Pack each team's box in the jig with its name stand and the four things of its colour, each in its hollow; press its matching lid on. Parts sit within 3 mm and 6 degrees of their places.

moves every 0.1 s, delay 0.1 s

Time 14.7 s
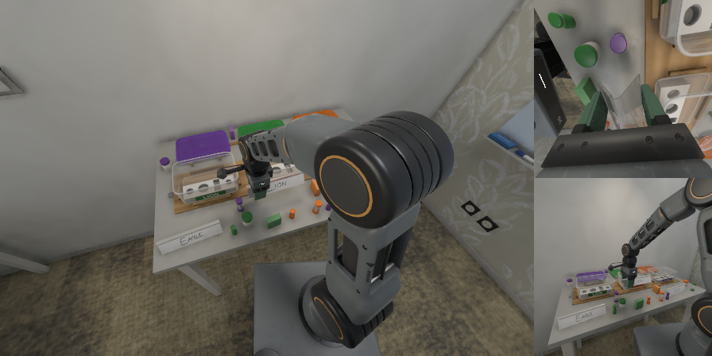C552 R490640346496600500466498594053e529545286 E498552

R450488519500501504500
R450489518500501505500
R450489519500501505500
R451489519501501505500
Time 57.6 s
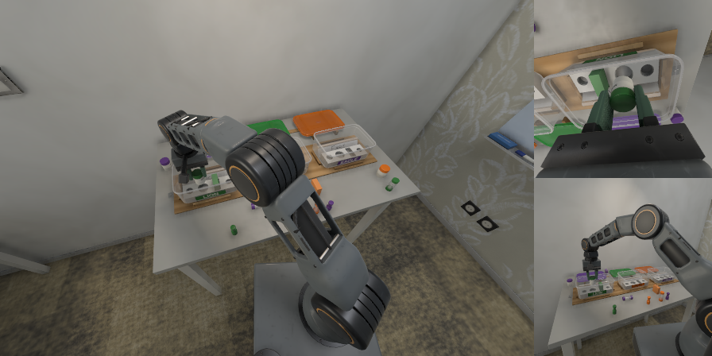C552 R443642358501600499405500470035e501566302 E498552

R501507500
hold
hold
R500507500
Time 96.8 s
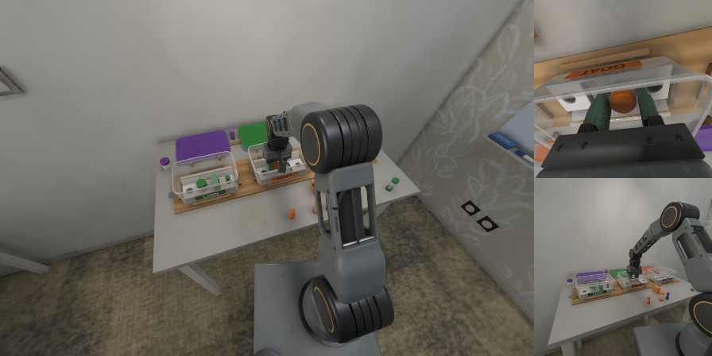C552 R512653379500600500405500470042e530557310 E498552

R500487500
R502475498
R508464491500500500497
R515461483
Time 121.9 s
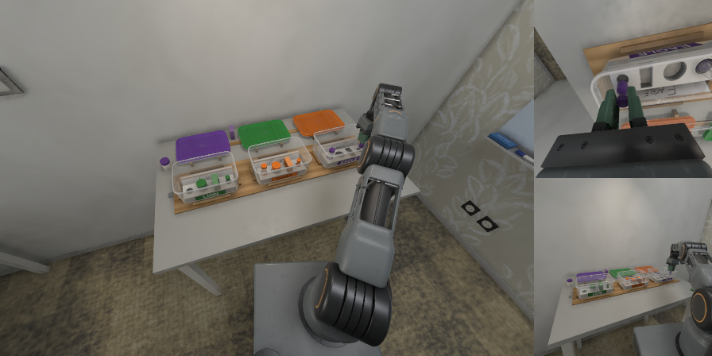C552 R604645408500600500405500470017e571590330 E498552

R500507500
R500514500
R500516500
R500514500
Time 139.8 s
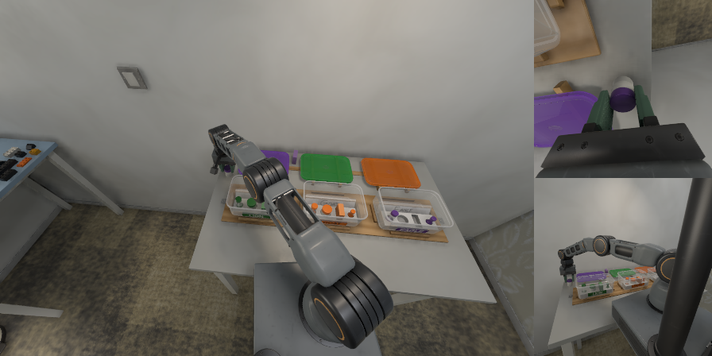C552 R459680398500600500400500510035e502607328 E498552

R501471500
R505456498500499500500
R511451495500497500500
R524455491500494500500
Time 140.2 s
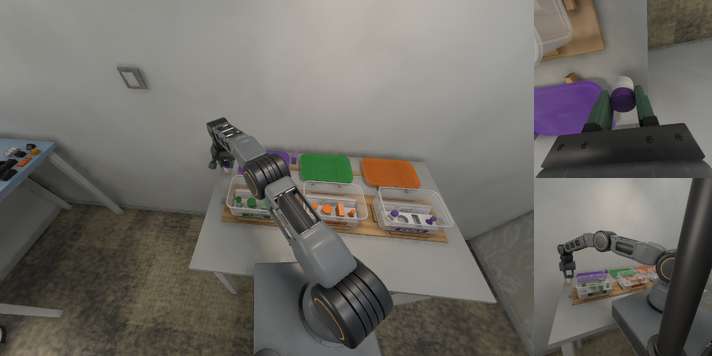C552 R460667398500600500400500509035e504595326 E498552

R537465487500491500500
R547480483500489500500
R551490481499487500500
R553497480499486499500
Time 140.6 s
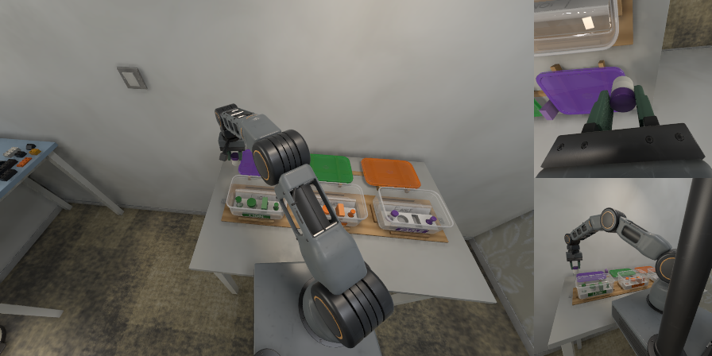C552 R476654392499600501400500495035e514573320 E498552

R554499481500486499500
R553499481500486499500
R553499481499486500500
R553499481499487500500
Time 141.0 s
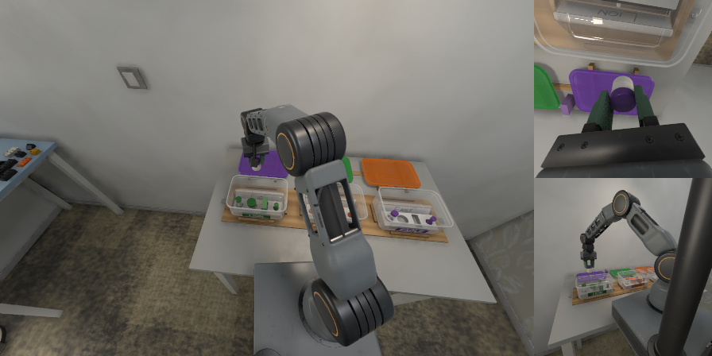C552 R498653384500600501403500475035e525561313 E498552

R554499481500487499500
R553499480500486499500
R553499480500486499500
R553499481500487500500
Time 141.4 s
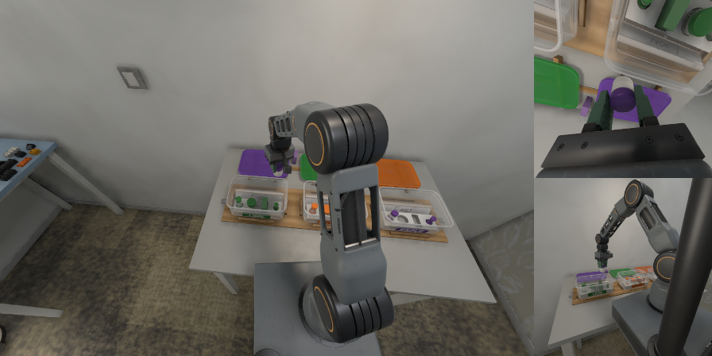C552 R520653376500600500410500456035e535553306 E498552

R553499481500487500500
R553498481500486499500
R553498481499486499500
R553499481499486499500
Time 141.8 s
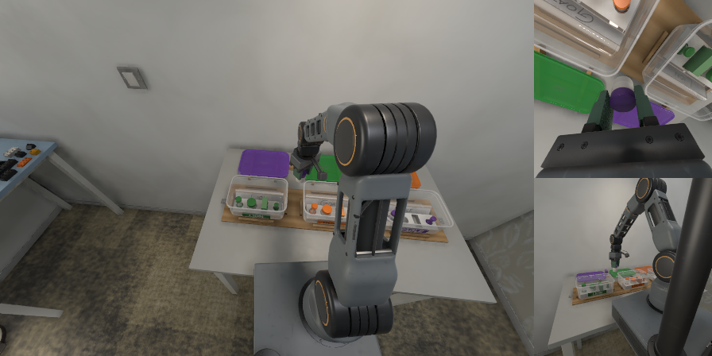C552 R542652367500600501420500440035e544549300 E498552

R553499481500486499500
R553499481500486499500
R553498481500486500500
R553499482500487500500
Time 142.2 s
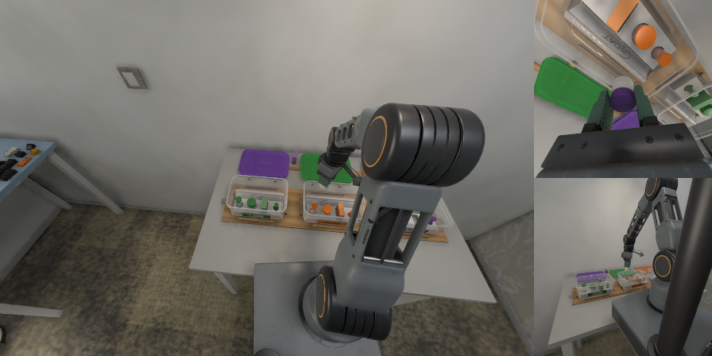C552 R564652359500600501434500425035e551547295 E498552

R554499482500487499500
R554499481500486499500
R553498482499486499500
R553498482499486499500
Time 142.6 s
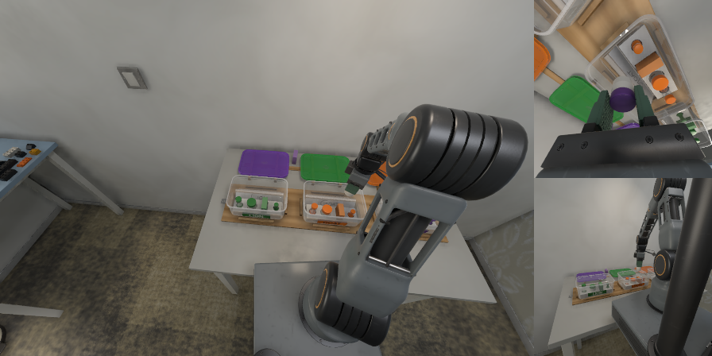C552 R586652351499600501450500413035e558547292 E498552

R554499482500486499500
R554499481500486500500
R554499481500486500500
R554501482500487499500
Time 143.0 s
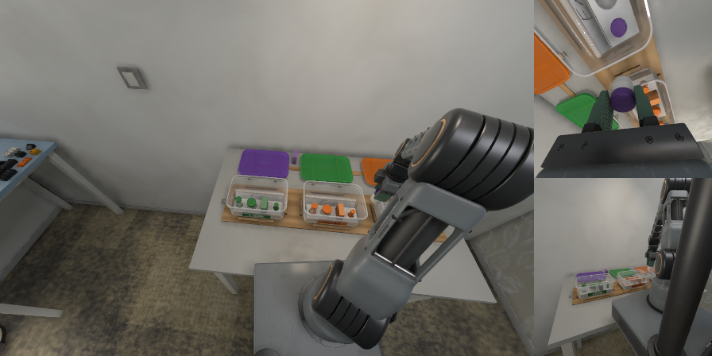C552 R610651342499600501471500404035e567549291 E498552

R553506482500487499500
R548517484499488499500
R540529487499490499500
R525533493500494499500
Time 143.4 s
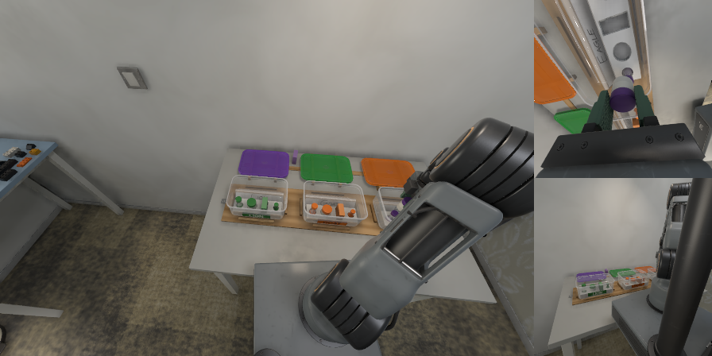C552 R628656336500600500486500401035e578555292 E498552

R512530497500497500500
R503518500
hold
hold
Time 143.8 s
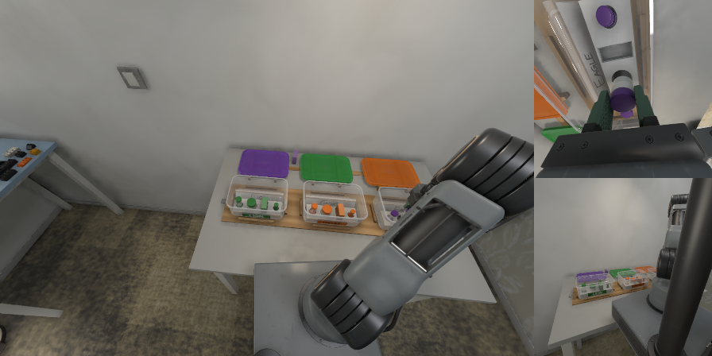C552 R632666334499600500490500401035e583559295 E498552

hold
hold
R500507500
R499514500
R499516500
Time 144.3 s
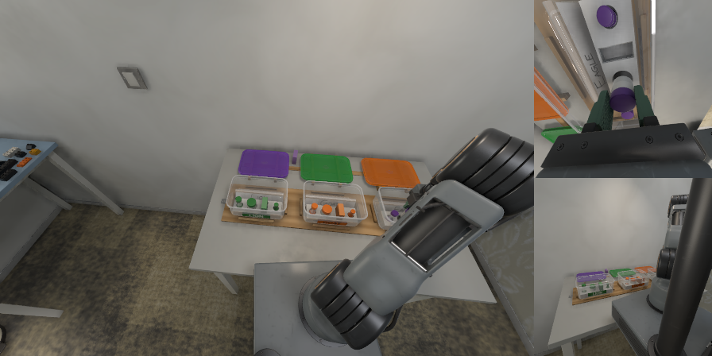C552 R632667334500600500490500401035e584560296 E498552

R499514500
R499511500
R499510500
R500506500
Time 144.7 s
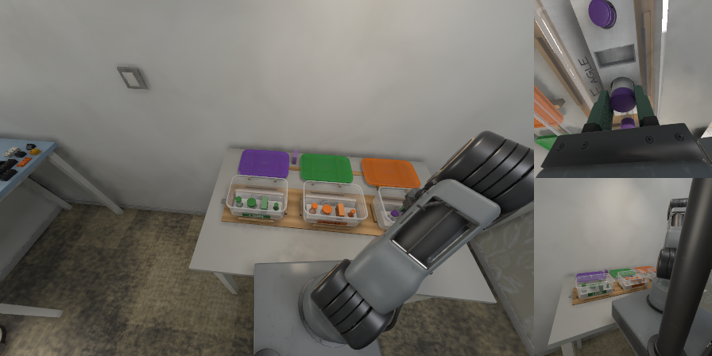C552 R632673334500600500490500401035e586562297 E498552

R500503500
R500501500
hold
R500500500
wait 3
R500500500500500500510
R500500500500500500508
hold
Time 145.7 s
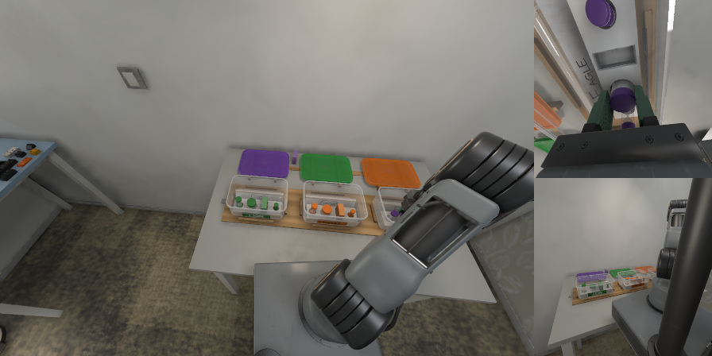C552 R632674334500600500490500401035e586562298 E498552

hold
R500499500
R500489501
R499475502500500500493
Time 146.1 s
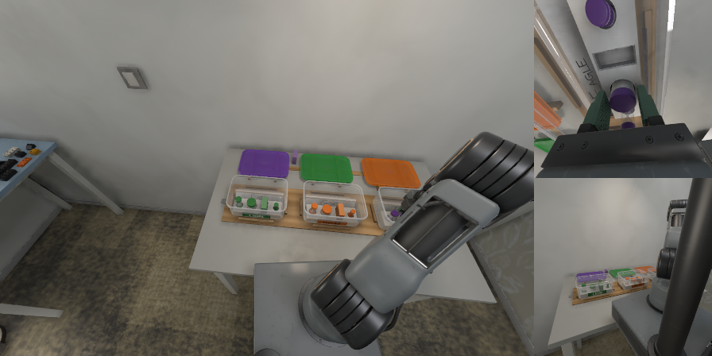C552 R632674334499600500490500401043e586562297 E498552

R492463507501504500500
R482458515500508500500
R471468525500513501500
R464484533500517502500
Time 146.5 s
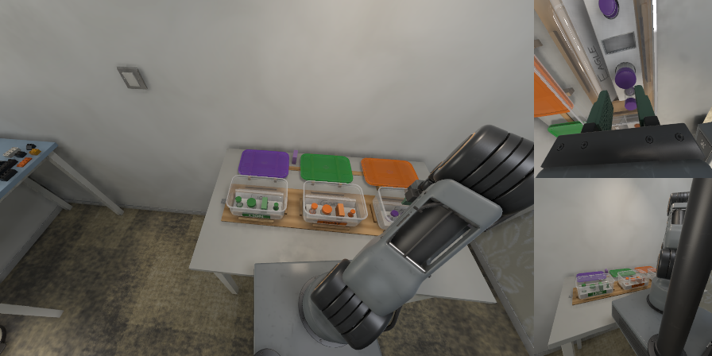C552 R627658339500600500482500402036e577555295 E498552

R460498536501520502500
R459503537501520502500
R458506537501520502500
R458507538501520502500
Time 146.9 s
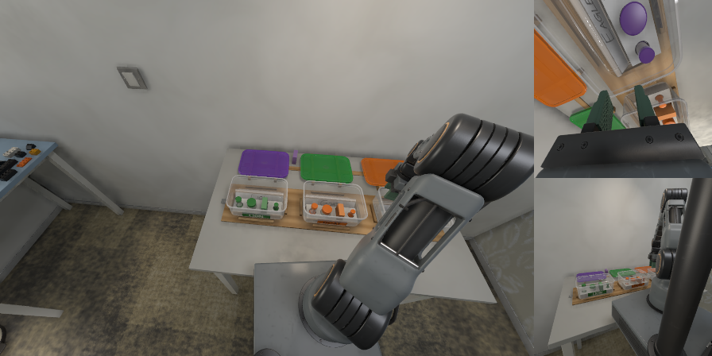C552 R611657353498600502456500410036e570555301 E498552

R459507538501520502500
R459506537501520502500
R459506537502520502500
R459506538502520502500
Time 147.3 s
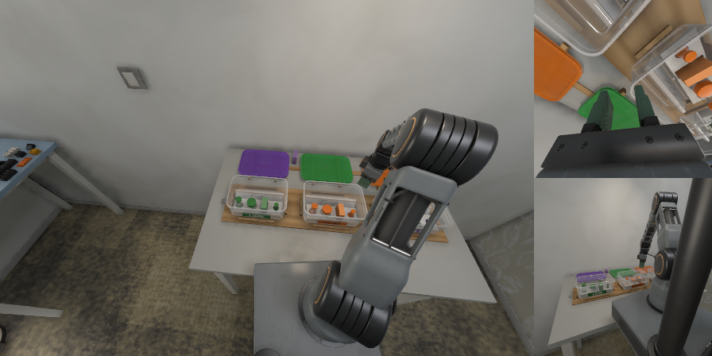C552 R593660369496600503432500427036e564558308 E498552

R460506537502520501500
R460506537502520501500
R459506537502520501500
R459506537502520501500
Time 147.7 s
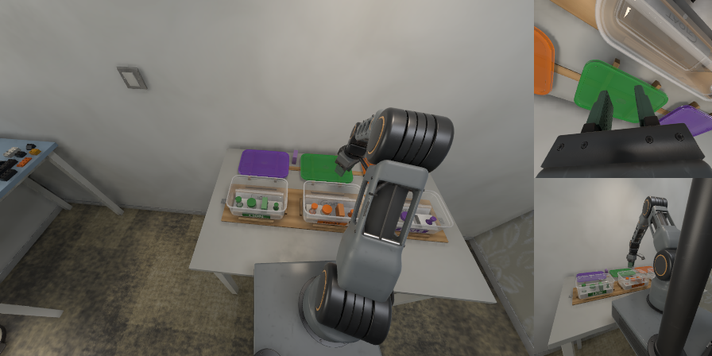C552 R577662385496600507414501449036e558563317 E498552

R459506537502520501500
R460506537502520501500
R460506537502520501500
R460506538502520501500
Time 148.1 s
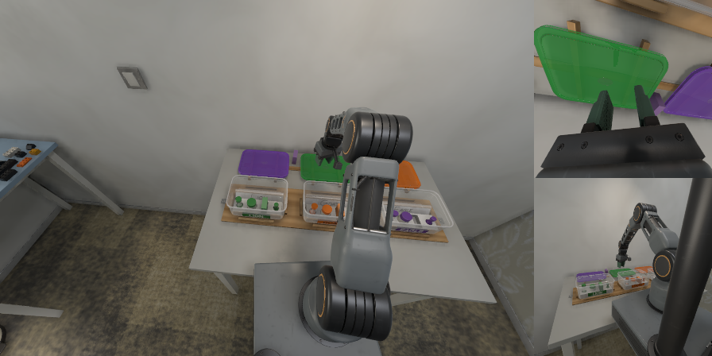C552 R560665400498599510403501476036e550571325 E498552

R460506538502520501500
R460506537503520500500
R466506531502517500500
R474504523502513500500
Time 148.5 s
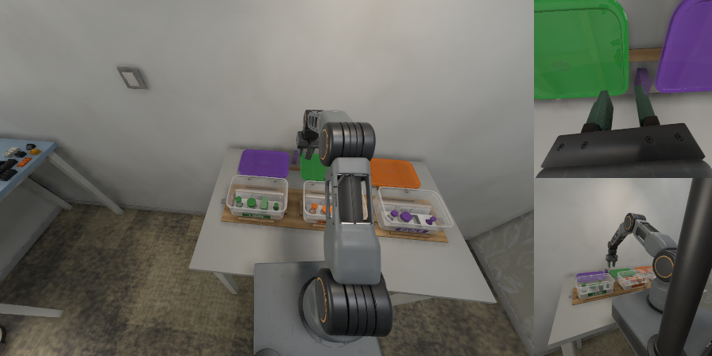C552 R543668415501599513400501504036e542583333 E498552

R486502514501507500500
hold
hold
hold
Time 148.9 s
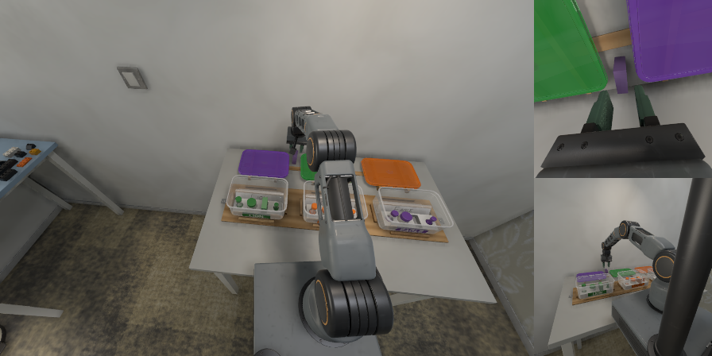C552 R538669420502599514401501513036e540587335 E498552

hold
R500510499500505501500
R501521498500508501500
R501526497500507500500
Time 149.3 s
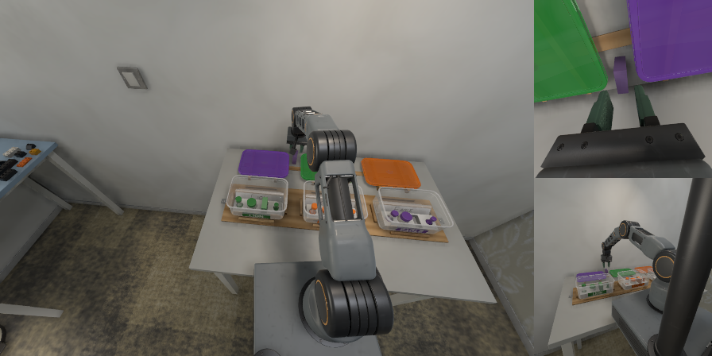C552 R538671420502599514401500517036e540589335 E498552

R501521498500504500487
R500514499500502500500
R500508501
R500503500
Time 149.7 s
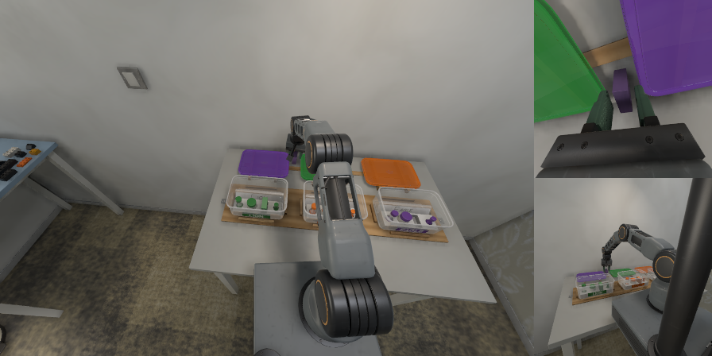C552 R538679420503599514402500522036e539592336 E498552

hold
hold
R500500500500500500494
hold
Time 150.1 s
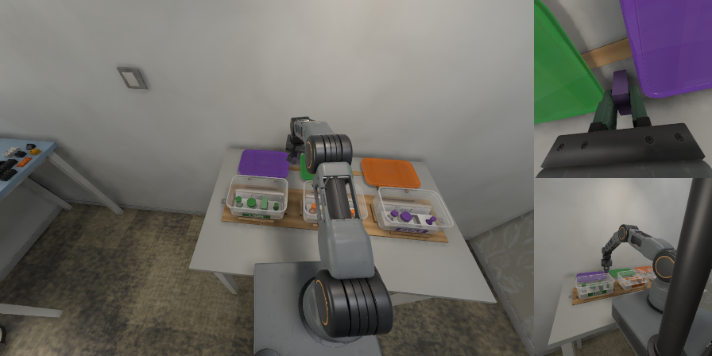C552 R538679419503599514402500522020e539592336 E498552

R500500500500500500496
hold
hold
R500486500
R501471499
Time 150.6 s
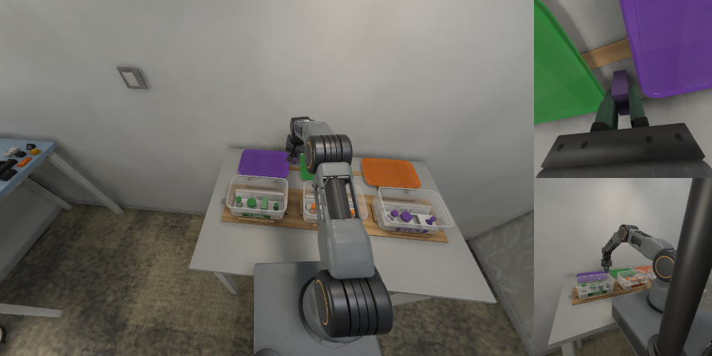C552 R538678419503599514402500522019e539591336 E498552

R504456497
R509451493
R520455484
R530465475500499500500
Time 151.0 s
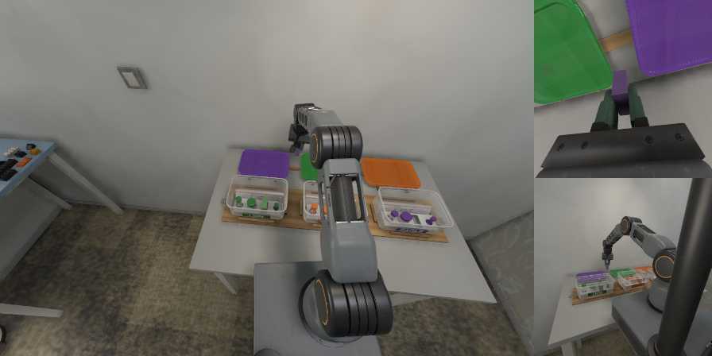C552 R542659416503599514402500522019e542578330 E498552

R538480469
R542491467500499500500
R544497465499498500500
R544498465
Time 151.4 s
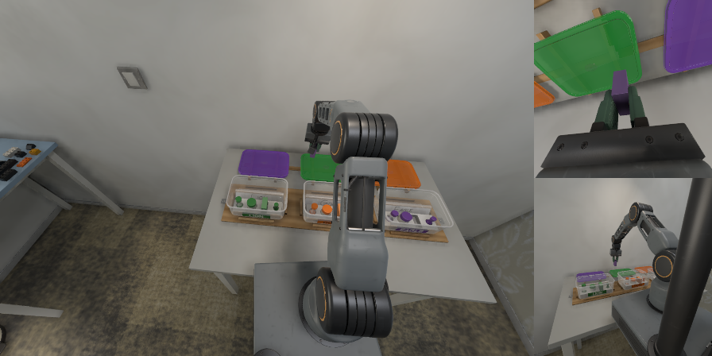C552 R559654403502599514402499520019e549565320 E498552

R544498465
R543498465500499499500
R544498464500498499500
R544498464
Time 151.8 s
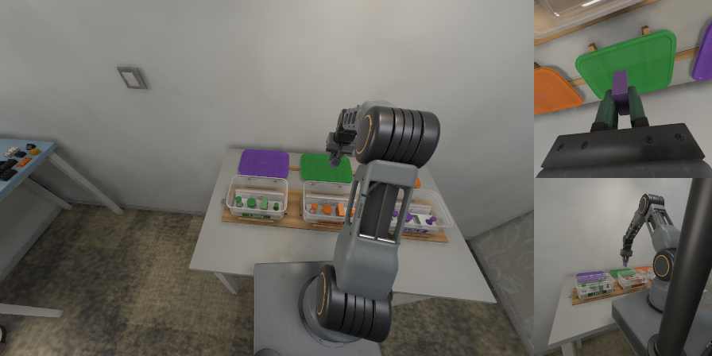C552 R577653388503599514402500518019e556558311 E498552

R544498465500499500500
R543498465500499500500
R543499465499498500500
R544499465
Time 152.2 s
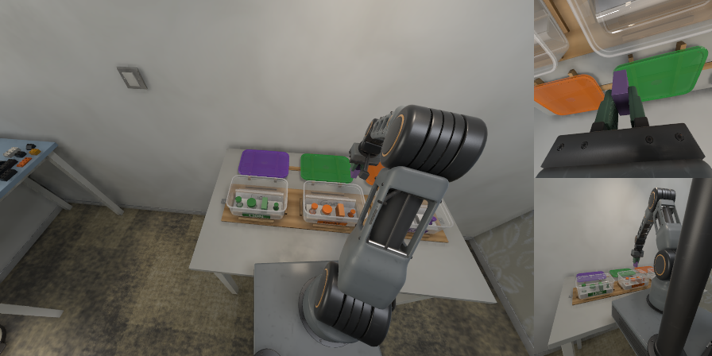C552 R595652373502599514401500516019e563554303 E498552

R544498465500499500500
R544498465500499500500
R543498465
R543499465499499499500
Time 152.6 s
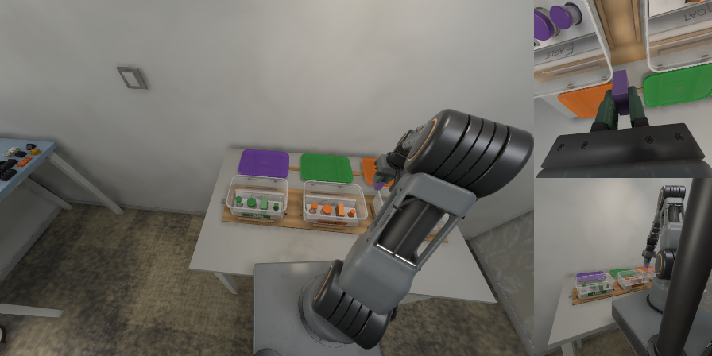C552 R613651359501599514401499514019e570553297 E498552

R544499465500498499500
R544499465
R544501465500499500500
R542505466499499500500
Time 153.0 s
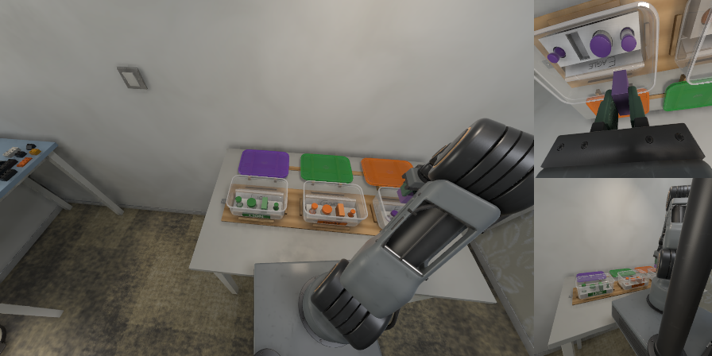C552 R634652342501599515401499512019e577553291 E498552

R538517469
R532528475500499499500
R519533485
R508529493
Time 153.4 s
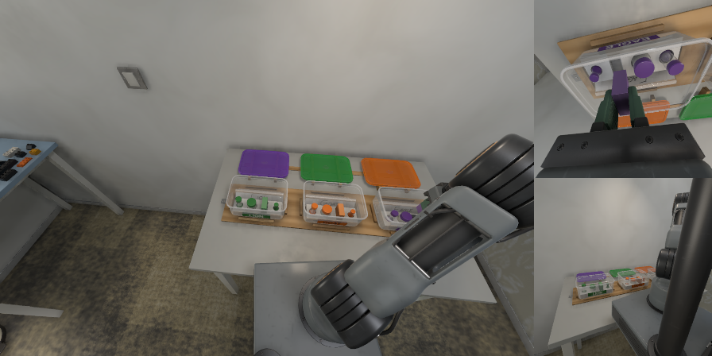C552 R644661333501599515401500511019e587559290 E498552

R502517498
R500506500
hold
hold
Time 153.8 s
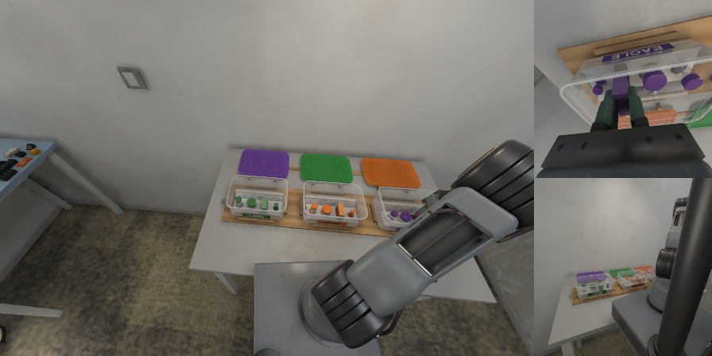C552 R645666333502599514401500511019e589561291 E498552

hold
R500507500
R500514500
R500516500
R500513500
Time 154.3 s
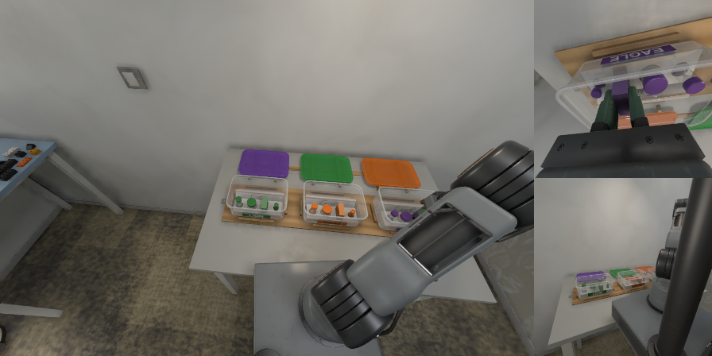C552 R645669333502599514401500511019e590563292 E498552

R500512500
R500511500
R500506500
hold
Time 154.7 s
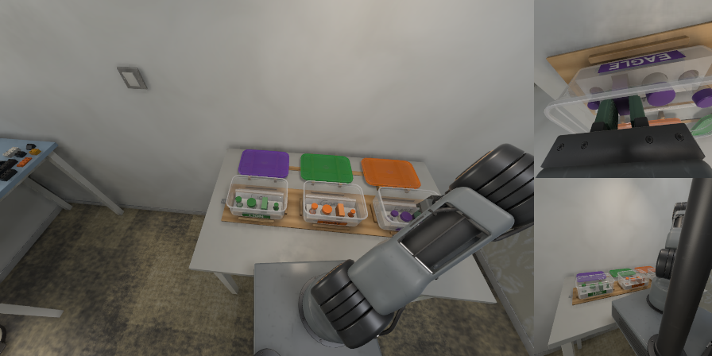C552 R645674333502599514401500511019e592565293 E498552

hold
R500502500500500501510
R500502500500500500508
hold
hold
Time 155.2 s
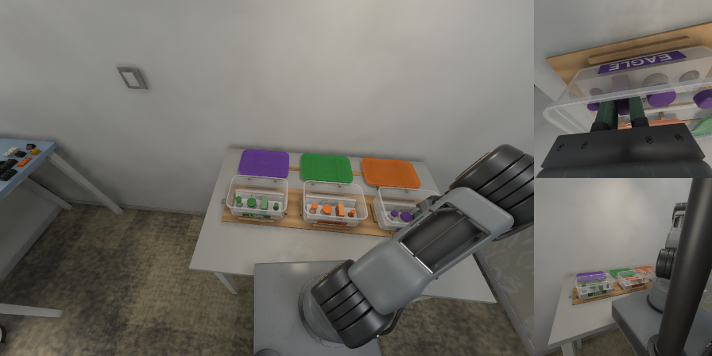C552 R645674333502599514401500511019e592565294 E498552

hold
hold
R499492501500499500500
R499479502499497500500
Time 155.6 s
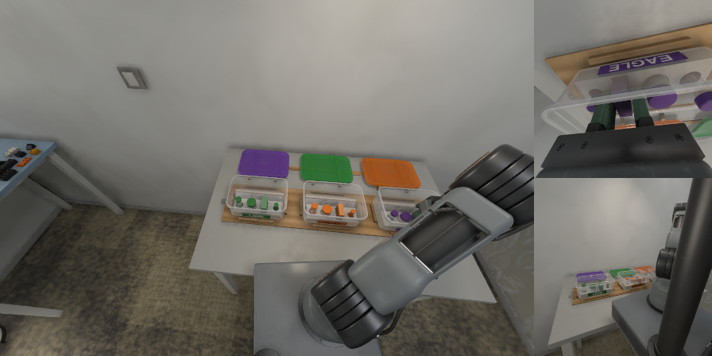C552 R645674333502599514401500511027e592565293 E498552

R499472507499493500494
R499473513499487500500
R499481517499483500500
R499490518498481500500
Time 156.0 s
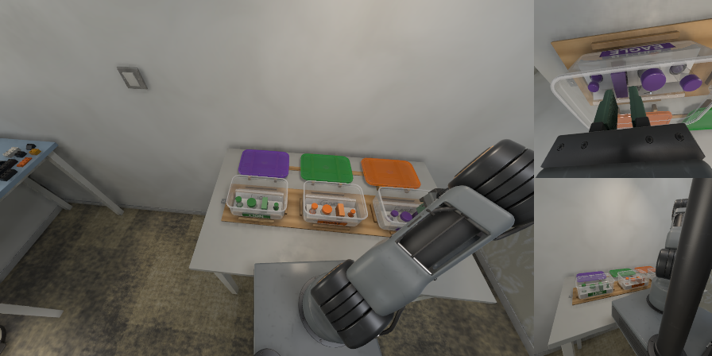C552 R644664336500599513400500497021e588562293 E498552

R499497519498481500500
R499499519498481500500
R498499518499481500500
R498499518499481499500
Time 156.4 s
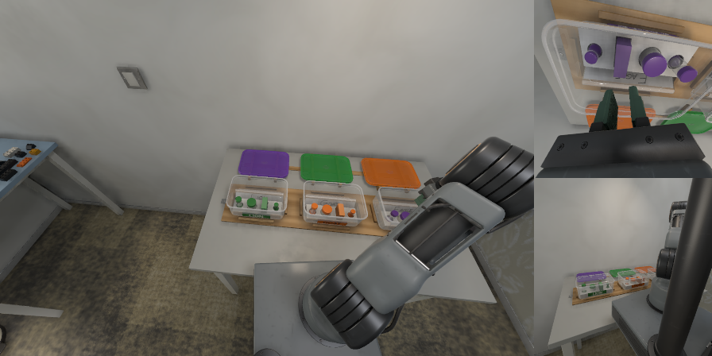C552 R644662344497599510405500470021e589565298 E498552

R499499518499481499500
R499499519498481499500
R499499518498481499500
R499499518499481499500
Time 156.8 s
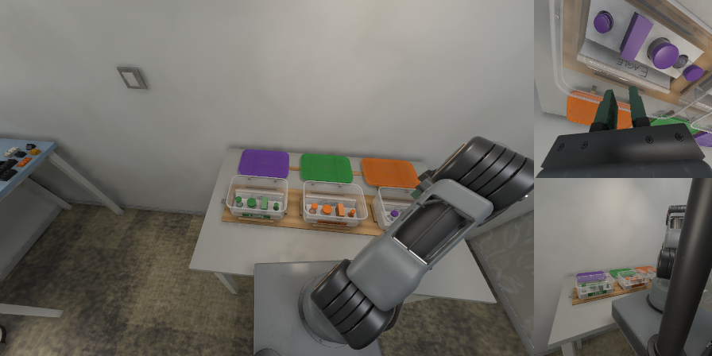C552 R643662352496600506416500445021e589569302 E498552

R499499518499481499500
R499498518499481499500
R498499518499481499500
R499499519499481498500
